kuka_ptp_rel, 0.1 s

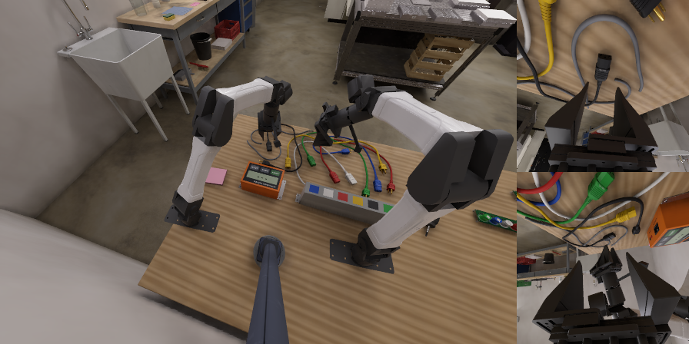R joints 17 10 93 48 55 -52, 425 -112 148, 19 67 -72, -97 22 -6, 75. L joints 28 40 64 65 101 42, 463 87 59, 25 8 -96, -26 97 1, 46. Camera -91 15 632, 54 12 -84, 21 -98 0

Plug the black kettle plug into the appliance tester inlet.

L: PTP_REL {A1 0.00, A2 0.63, A3 1.34, A4 -1.86, A5 0.14, A6 0.08}
